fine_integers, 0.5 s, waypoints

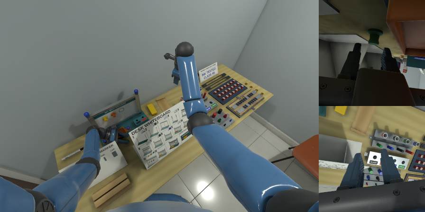R 718 -107 395, 29 0 -96, 84 -48 26, 33. L 508 225 43, 6 -78 -62, 100 8 0, 40. Base. Head 0 52. Camera 106 0 918, 62 0 -78, 0 -100 0
71800,-10707,39521,25500,15182,3864,3253,50751,22550,4341,16031,17445,-7733,3961,0,0,0,-15,9000

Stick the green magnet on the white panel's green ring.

71822,-10700,39506,25503,15184,3859,3253,50692,22542,2725,16034,17465,-7742,3961,-4,2,3,-4,9016
